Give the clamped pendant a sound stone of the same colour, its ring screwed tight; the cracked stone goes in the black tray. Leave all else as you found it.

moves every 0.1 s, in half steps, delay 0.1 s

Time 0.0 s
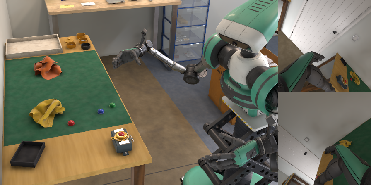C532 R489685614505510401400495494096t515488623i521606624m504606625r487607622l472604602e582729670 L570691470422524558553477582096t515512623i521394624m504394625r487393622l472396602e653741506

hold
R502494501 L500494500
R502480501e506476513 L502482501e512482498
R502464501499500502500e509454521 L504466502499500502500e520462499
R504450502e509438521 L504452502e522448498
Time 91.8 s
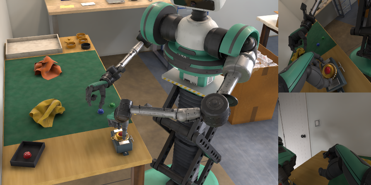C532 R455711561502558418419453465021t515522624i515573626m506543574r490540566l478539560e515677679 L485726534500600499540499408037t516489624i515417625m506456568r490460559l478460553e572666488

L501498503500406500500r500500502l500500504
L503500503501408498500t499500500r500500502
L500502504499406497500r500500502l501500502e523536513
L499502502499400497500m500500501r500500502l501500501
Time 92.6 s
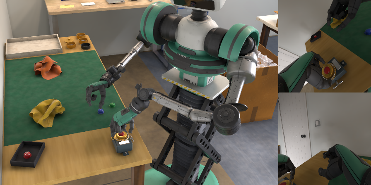C532 R455711561502558418419453465021t515522624i515573626m506543574r490540566l478539560e515677679 L485726535500600501597500526038t515489624i515417625m506456574r490460566l479461559e582679492

L498506499497394497500
L499508502497406497500
L499508502497430497500
L500508500497454497500e467504538
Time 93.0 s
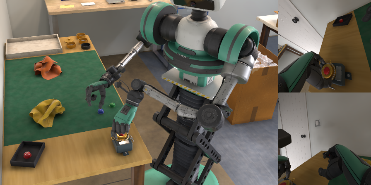C532 R455711561502558418419453465021t515522624i515573626m506543574r490540566l478539560e515677679 L484726535499600501555500584038t515489624i515417625m506456574r490460566l479461559e571687507

hold
L500502500499494497500
hold
hold
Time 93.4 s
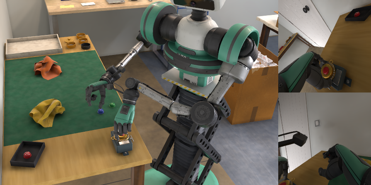C532 R455711561502558418419453465021t515522624i515573626m506543574r490540566l478539560e515677679 L484727535499600500536500593038t515489624i515417625m506456574r490460566l479461559e567687512

hold
Lt500496500i500504500
L502500501t500490500i500510500
Lt500498500i500502500
L502500501500506500500t500494499i500506499m500500498r500500499l500500499
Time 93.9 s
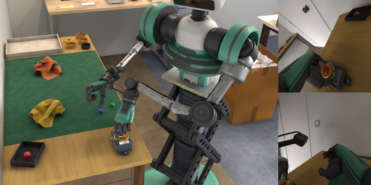C532 R455711561502558418419453465021t515522624i515573626m506543574r490540566l478539560e515677679 L484727535500600500537500593029t515483625i515422626m506456574r490460566l479461559e567687512

L501500503502532501500t501491498i501510498m500500497r500500497l500500497
L500498500502562501500t501488498i501514498m500500497l501500497
L502498501502586501500m500500497r500500497e547478431
L502496501501598503500t501488498i502516498m500500497r500500497l501499498
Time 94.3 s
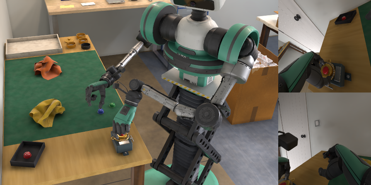C532 R455711561502557418419453465021t515522624i515573626m506543574r490540566l478539560e515677679 L484727535500600500562500578026t515481624i515423625m506456571r490460563l479461557e570686507

L502496501503602503500t501487498m500500497l500500498e556460426
L502496501503604503500m500500497r500500497l500500498
L502496501504606502500m500500497l500500498
L503496499503604503500m500500497r500499497l500499498e520440450
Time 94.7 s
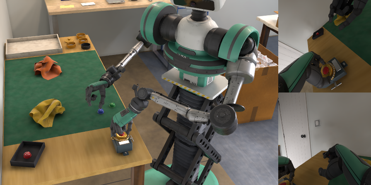C532 R455711561502558418419453465021t515522624i515573626m506543574r490540566l478539560e515677679 L485728535500600499599500517026t515481624i515423625m507456567r490460560l479461554e581679493

L501496498503598503500
L501496498503594503500m500499497r500499498l500499498
L499496497503590503500
L499496497503588503500
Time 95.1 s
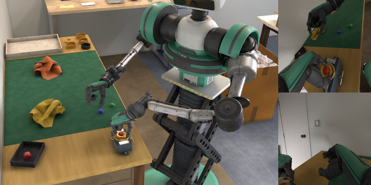C532 R455711561502558418419453465021t515522624i515573626m506543574r490540566l478539560e515677679 L485728535500600499586499449026t515481624i515424626m507456564r490459557l478459552e581667485

L499498497502590501500t500487498r500499499l500499499
L499498497502596501500
L499498497502602501500
L498500499502606501500r499499499
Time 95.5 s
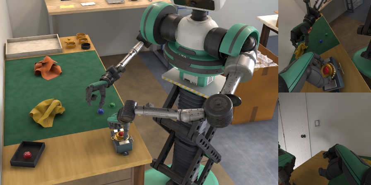C532 R455711561502558418419453465021t515522624i515573626m506543574r490540566l478539560e515677679 L486729534500600499537499407026t516481624i515424626m507455563r490458556l478458551e573665488

L498500499502606501500
L498500499502606501500
L500500500502602501500e410472578
L499500502499594502500
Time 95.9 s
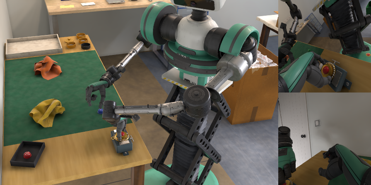C532 R455711561502558418419453465021t515522624i515573626m506543574r490540566l478539560e515677679 L485729534499600500464500407026t516481624i515424626m507455563r490457556l478458551e556664500

L499500502498572499500
L499498502499540497500
hold
hold
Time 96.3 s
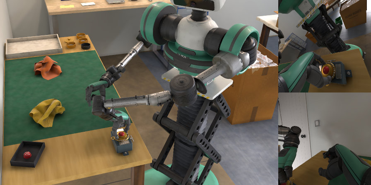C532 R455711561502557418419453465021t515522624i515573626m506543574r490540566l478539560e515677679 L485728534500600500429500430026t516481624i516424626m507455563r490457556l478458551e544660512

L502496501500498500500t499489498i501513498
L502492501500488500500t499495499i500505499
L500492500499460497500t501500500i500499500
L500492500499430497500t501501500i500499500e548512440
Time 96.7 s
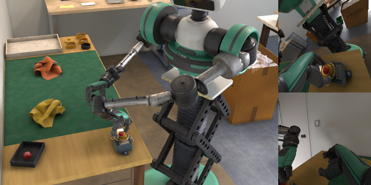C532 R455711561502558418419453465021t515522624i515573626m506543574r490540566l478539560e515677679 L485728534499600500433500426027t515482624i516423626m507455563r490457556l478458551e545660511

L503494499501408498500t501502500i500498500e573518420
L505494498501396498500t500503500i500497500
L503494499501390498500t500505500i500495500m500501502r500501502l500501501
L500494500501390498500t499506500m500501506r500501504l500502504e593510436
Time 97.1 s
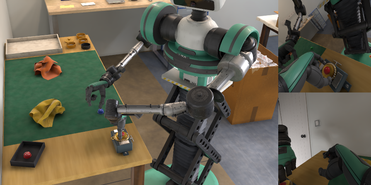C532 R455711561502558418419453465021t515522624i515573626m506543574r490540566l478539560e515677679 L485727534500600499493499400031t516484624i515421626m507455563r490457556l478458551e558663497

L502496501501392498500m500502507r500502507l501503504
L502498501501396498500m500500506l501501505
L503500503500402500500m500500505r500500504e560500470
L501500503500408500500r500500502l501500503
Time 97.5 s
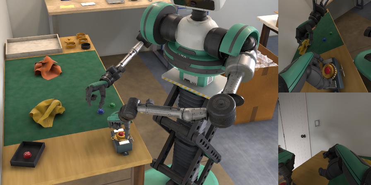C532 R455711561502558418419453465021t515522624i515573626m506543574r490540566l478539560e515677679 L485726534501600499563499422037t515489624i515418626m507457571r490460563l478461556e575664486

L501500503501410498500m500500502r500500502l500500502
L501500503501410498500r500500502l500500502e521532511
L501502503499406497500m500500501
L499502502499398497500
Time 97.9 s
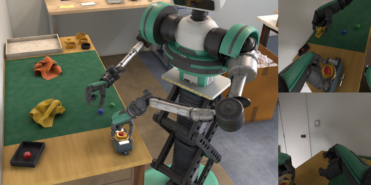C532 R455711561502558418419453465021t515522624i515573626m506543574r490540566l478539560e515677679 L485726535501600500597500476037t515489624i515418626m507457574r490459565l478461559e582667484

L499504502496392498500
L497504501496390498500
L497506501497390497500e444546568
L500506500498394495500
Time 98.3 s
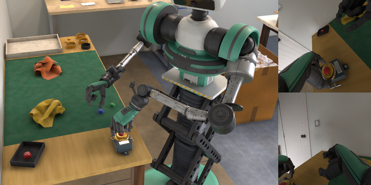C532 R455711561502558418419453465021t515522624i515573626m506543574r490540566l478539560e515677679 L485726535499600501587500549037t515489624i515418626m507457574r490459566l478461559e579679494

L500506500497402497500
L500508500497424497500
L499508502497448497500
L500506500498474495500
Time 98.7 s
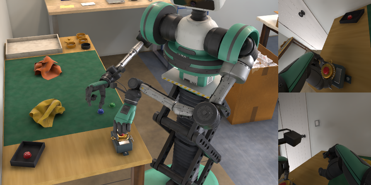C532 R455711561502558418419453465021t515522624i515573626m506543574r490540566l478539560e515677679 L484727535499600501543500590037t515489624i515418626m507457574r490459566l478461559e569685508

L500502500499492497500
hold
L500500500500500500500
hold
hold
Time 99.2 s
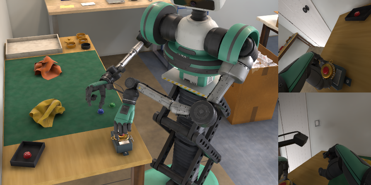C532 R455711561502558418419453465021t515522624i515573626m506543574r490540566l478539560e515677679 L484727535500600500536500593037t515489624i515418626m507457574r490459566l478461559e566686511

Lt500499500
Lt500494500i500506500
L502500501500502500500t500488500i500511500
Lt500496500i500503500
L502500501500506500500t500493499i500507499m500500498r500500498l501500498
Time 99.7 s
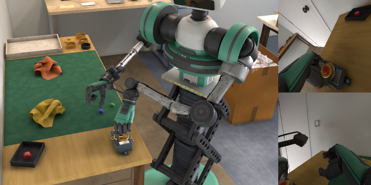C532 R455711561502558418419453465021t515522624i515573626m506543574r490540566l478539560e515677679 L484727535500600500537500593027t515482624i515422626m507457574r490459566l478461559e566686511

L501498503500532500500t500490498i501512498m500500497r500500497e515490469
L501498503502560501500t500489499i501513498m500500497l501499497
L502498501502584501500t500488498i501516497m500500497r500500497
L502498501503598503500t501487498i502517497m500500497r500500497l501500498e556466426
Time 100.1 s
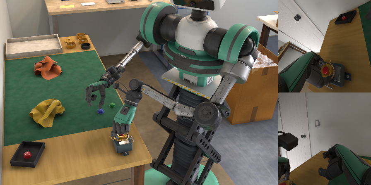C532 R455711561502557418419453465021t515522624i515573626m506543574r490540566l478539560e515677679 L484727535500600500562500579026t515480624i515423625m507457571r490459563l479460556e569684506

L503498499503604503500m500500497l500500498
L503496499503604503500m500500497r500500497l500500498
L502496501503604503500m500500497l500500498e536446443
L502496501503604503500
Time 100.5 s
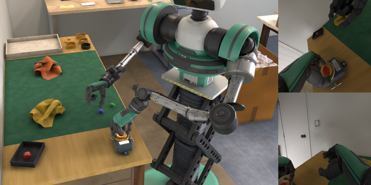C532 R455711561502558418419453465021t515522624i515573626m506543574r490540566l478539560e515677679 L485728535500600500599500517025t516480624i515423625m507457567r490459559l479460554e580677492

L501496498503598503500m500500497r500499498l500499498
L501494498503592503500
L499494497503588503500
L497496497501586503500m500499499r500499499l500499499e465470501
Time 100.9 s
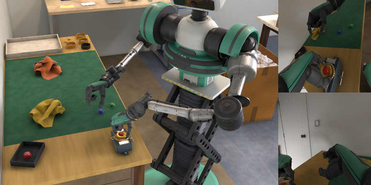C532 R455711561502558418419453465021t515522624i515573626m506543574r490540566l478539560e515677679 L486729535500600499587499450025t515481624i516424625m507457564r490459557l478459552e581666484

L497496497501588503500
L499498497501596503500
L499498497502602501500t499486497i501515497m500499499r500499499
L498498499502606501500
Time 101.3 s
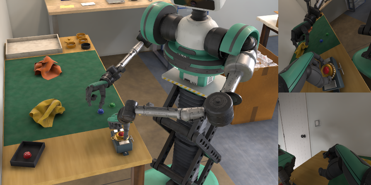C532 R455711561502558418419453465021t515522624i515573626m506543574r490540566l478539560e515677679 L486729534500600499539499408026t517481624i516424625m507456563r490458557l478458551e573663487

L498498499502606501500e410490563
L498500499501606503500
L497500501501604503500
L499500502500594500500
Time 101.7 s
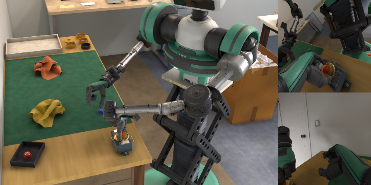C532 R455711561502558418419453465021t515522624i515573626m506543574r490540566l478539560e515677679 L485729534499600500466500406026t517481624i516424625m507455562r490457556l478458551e556662499

L499500502498576499500
L499498502498544499500t497486497
hold
hold
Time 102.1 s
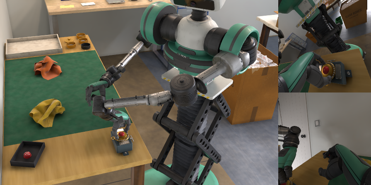C532 R455711561502558418419453465021t515522624i515573626m506543574r490540566l478539560e515677679 L485728533499600501429500429026t517481624i516424625m507455562r490457556l478458551e545660512

L499496502499498497500t498487498i501514498
L499492502499490497500t499494499i500506499
L499492502499462497500t501500500i500499500e527500461
L501492503499430497500t501501500e549506431
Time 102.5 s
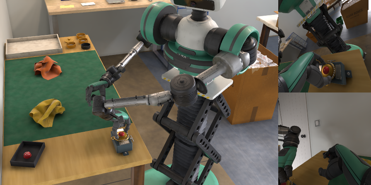C532 R455711561502558418419453465021t515522624i515573626m506543574r490540566l478539560e515677679 L485728534500600500433500426027t516481624i516423625m507455562r490457556l478458551e545659512

L503492499499406497500t500502500i500498500e573514415
L503494497501394498500t500503500i500497500e591518414
L503496499501390498500t500505500i500496500m500500501r500500501l500500501
L502496501501390498500t500506500i500496500m500501505r500500503l500502504
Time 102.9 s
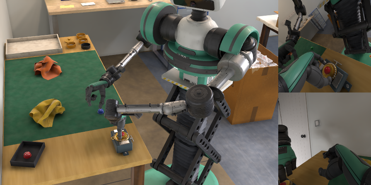C532 R455711561502558418419453465021t515522624i515573626m506543574r490540566l478539560e515677679 L485727534500600500493500400031t517484624i516421625m507455562r490457556l478458551e558661496

L502496501501394498500t499504500m500502507r500501503l500501503
L502496501501398498500m500502508r500502506l501502505
L502498501501404498500t499501500i499499500m500500506r500501504l500500503
L503500503501412498500m500499504r500500504l500500503
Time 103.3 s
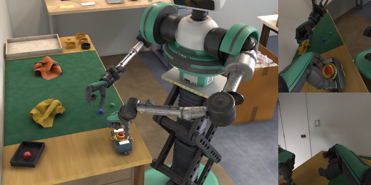C532 R455711561502557418419453465021t515522624i515573626m506543574r490540566l478539560e515677679 L485726534500600499562499422036t516489624i516418625m507457571r490459561l478460556e574662485

L502500505501416498500r500500502l501500502e527506492
L500500504501414498500m500500502r500500502
L499502502499410497500
L500502500499402497500r500501501l500500501
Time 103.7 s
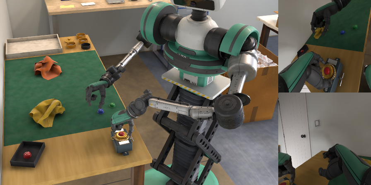C532 R455711561502558418419453465021t515522624i515573626m506543574r490540566l478539560e515677679 L485726535501600500596500472037t515489624i515417625m507456574r490459564l479460558e580663483

L500502500496394498500r500501501
L498504499496390498500r500501501l500501501
L497504501497390497500e446552564
L498506499497392497500
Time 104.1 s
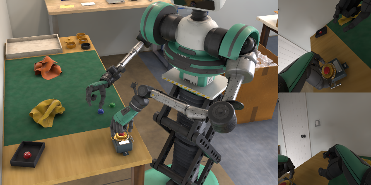C532 R455711561502558418419453465021t515522624i515573626m506543574r490540566l478539560e515677679 L485726535499600501590500544037t515489624i515417625m507457575r490460566l479461559e578674490

L500506500497396497500
L500508500497416497500
L499508502498442495500e460512551
L500506500498468495500
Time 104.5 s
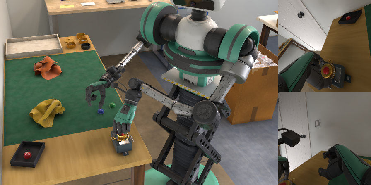C532 R455711561502558418419453465021t515522624i515573626m506543574r490540566l478539560e515677679 L484727535499600500545500589037t515489624i515417625m507457575r490460566l479461560e567682505

L500502500499486497500
hold
hold
hold
L502502501500502500500t499495500i500504500
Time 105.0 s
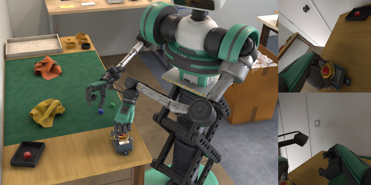C532 R455711561502558418419453465021t515522624i515573626m506543574r490540566l478539560e515677679 L484727535500600500536500593037t515489624i515417625m507457575r490460566l479461560e564683508

Lt499490500i500510500
Lt500497500i500503500
L500498500500506500500t501491499i501510499m500500498r500499498l500499498
L500498500500536500500t501483497i502519497m500500497r500500497l501500497
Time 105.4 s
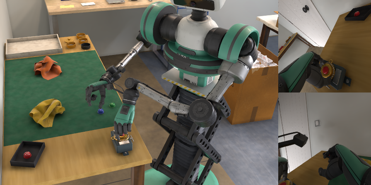C532 R455711561502558418419453465021t515522624i515573626m506543574r490540566l478539560e515677679 L484728535500600500537500593029t515483624i515421626m507457574r490460566l479461560e565683508

L502498501502568501500t502477495i503524495m500500497l501499497
L502498501502594501500m500500497r500500497l501499497e552468426
L502500501503606503500t502475494i503527493m500500497r500500497
L503500499503614503500m500500497r500500497l500500498e559450424
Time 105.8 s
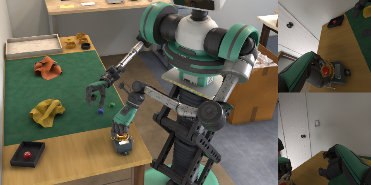C532 R455711561502557418419453465021t515522624i515573626m506543574r490540566l478539560e515677679 L484728535501600499578500563025t515480624i515424625m507456570r491460562l479460556e571680499

L504498500503614503500m500500497r500500497l500500498
L503498499503612503500m500500497l500500498
L503498499503606503500t501475493m500500497r499499498l500499498e510434459
L501496498503592503500
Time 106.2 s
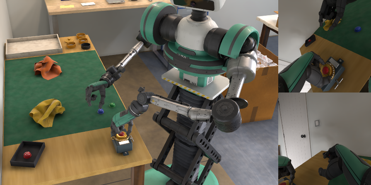C532 R455711561502558418419453465021t515522624i515573626m506543574r490540566l478539560e515677679 L485729535501600499599499488025t516480624i514424625m507456566r491460559l479460553e580669486

L499496497503578503500m500500497r500499498l500499499
L497496497503568503500
L497496497501562503500
L496496498501558503500t500475493m500499499r499499499l500499499
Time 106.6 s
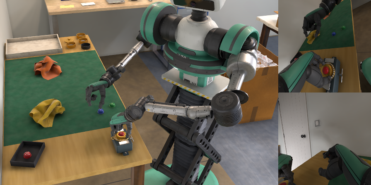C532 R455711561502558418419453465021t515522624i515573626m506543574r490540566l478539560e515677679 L486729535500600500578499438025t517480624i514424625m507456563r490459557l478459552e578659482

L496496498502558501500
L498498499502558501500
L498498499501556503500
L497496501501538503500t497475493r500499500
